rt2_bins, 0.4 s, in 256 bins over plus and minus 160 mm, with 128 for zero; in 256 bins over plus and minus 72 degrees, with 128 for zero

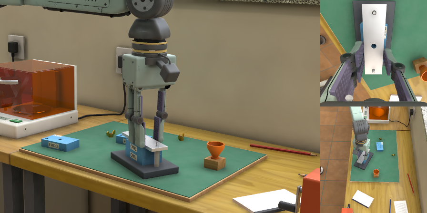R 672 -45 76, 0 0 -100, 98 -19 0, 32. Camera 52 -766 346, 65 72 -22, 75 -66 3

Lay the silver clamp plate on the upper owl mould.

0 128 128 129 128 128 128 156
